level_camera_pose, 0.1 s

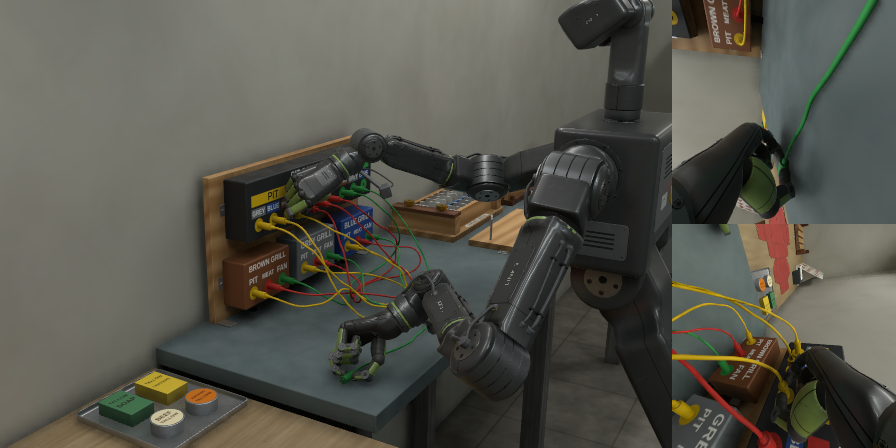R -95 452 1620, -61 71 35, -50 -1 -86, 5, tips 19 33 107, 18 60 108, 6 45 62, -11 43 56, -22 42 51. L 17 652 1256, -37 71 -60, 86 2 -51, 3, tips 17 -34 106, 18 -59 108, 7 -45 63, -10 -42 56, -22 -42 51. Base. Camera 653, 0 28 96, 100 0 0
R476613655439571535450499414005t500500500i500500500m500500500r500500500l500500500 L504663564463571440586502449003t500500500i500500500m500500500r500500500l500500500 B500500500

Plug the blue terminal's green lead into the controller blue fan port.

R478613654438569537449500414007t501499500i500501500m500499501 L504664564463570439586502449000t501492496i501509496l501501500
